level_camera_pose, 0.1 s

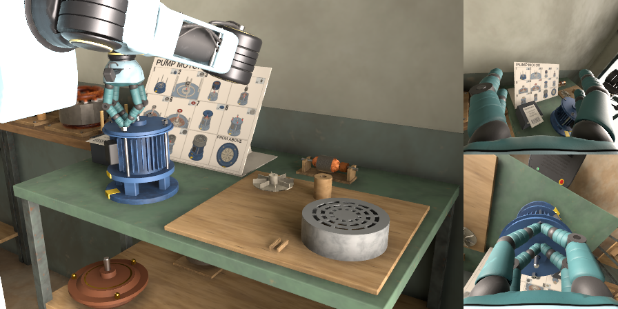R -239 280 1090, 0 100 -1, -99 0 14, 0, tips 19 -6 131, 19 6 131, -19 5 131, -19 -5 131. L -516 68 1336, 93 7 35, 36 -31 -88, 112, tips 19 66 131, 19 -66 131, -19 -66 131, -19 66 131. Base. Camera 472, 0 32 95, 100 1 0
R440570523500600499401500514000t500500500i500500500m500500500r500500500 L371517584593507535536469412112t500500500i500500500m500500500r500500500 B500500500

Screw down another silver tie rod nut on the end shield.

R440571523500600500401500513000t500514493i500478487m500479487r500521487
